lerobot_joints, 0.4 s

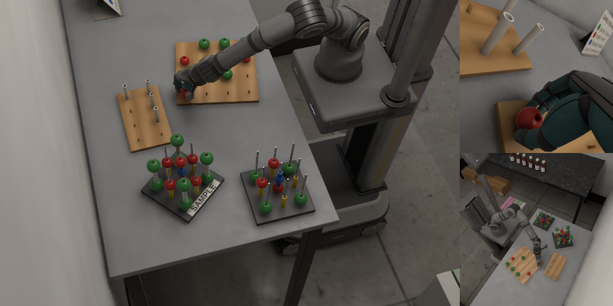R joints -33 43 -36 104 -24 27 88, 531 -62 31, 0 0 -100, 50 -87 0, 27, tips 12 18 105, 18 58 106, 3 58 106. Torso joints 575. Base. Camera 718 1083 1484, -15 -52 -84, -96 27 1
{"j1.pos": -32.7, "j2.pos": 42.7, "j3.pos": -35.8, "j4.pos": 103.5, "j5.pos": -23.7, "j6.pos": 26.7, "j7.pos": 88.1, "grip.pos": 34, "thumb_x.pos": 12.4, "thumb_y.pos": 18.4, "thumb_z.pos": 104.5, "index_x.pos": 18.1, "index_y.pos": 58.1, "index_z.pos": 105.6, "middle_x.pos": 3.3, "middle_y.pos": 58.1, "middle_z.pos": 106.0, "t1.pos": 574.7, "forward.pos": 0.0, "left.pos": 0.0, "turn_left.pos": 0.0}

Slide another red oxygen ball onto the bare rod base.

{"j1.pos": -34.1, "j2.pos": 38.8, "j3.pos": -36.5, "j4.pos": 104.6, "j5.pos": -24.3, "j6.pos": 29.2, "j7.pos": 86.9, "grip.pos": 13, "thumb_x.pos": 13.4, "thumb_y.pos": 32.1, "thumb_z.pos": 101.5, "index_x.pos": 17.7, "index_y.pos": 48.7, "index_z.pos": 103.2, "middle_x.pos": 3.7, "middle_y.pos": 52.0, "middle_z.pos": 103.5, "t1.pos": 574.7, "forward.pos": 0.0, "left.pos": 0.2, "turn_left.pos": 0.0}
